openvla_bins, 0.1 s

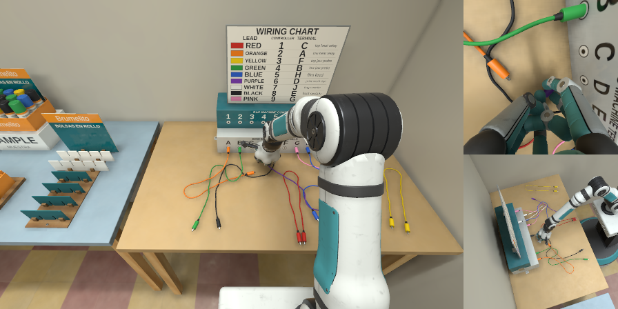R 140 34 941, -2 44 90, 93 -32 18, 23, tips 0 24 106, 18 -7 148, 13 20 149, 5 -9 126, 23 9 80. Base. Head 0 45. Camera 1557, 0 -71 -71

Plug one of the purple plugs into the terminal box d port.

127 130 131 128 128 128 48 128 128 128 128 128 128 128 128 128 128 128 128 128 128 128 128 128 128 128 128
